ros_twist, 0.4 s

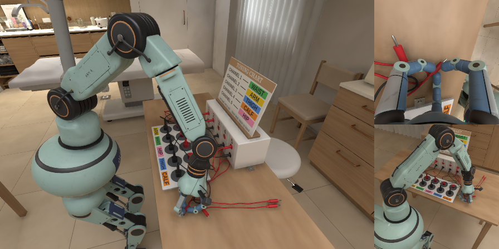R 300 -349 4, -30 -23 -93, -90 38 20, 13, tips 0 -11 133, 15 9 131, -13 8 132. Base. Camera 232 -704 612, 18 80 -57, 97 -24 -2

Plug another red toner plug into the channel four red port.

twist: {linear: {x: 0.004, y: 0.006, z: 0.018}, angular: {x: 0.00, y: 0.00, z: 0.00}}
gripper: {position: 0.000}
thumb: {thumb_x: 0.000, thumb_y: 0.006, thumb_z: -0.003}
index: {index_x: -0.004, index_y: -0.001, index_z: 0.000}
middle: {middle_x: 0.005, middle_y: -0.001, middle_z: -0.001}
cmd_vel: {linear: {x: 0.000, y: 0.000}, angular: {z: 0.000}}
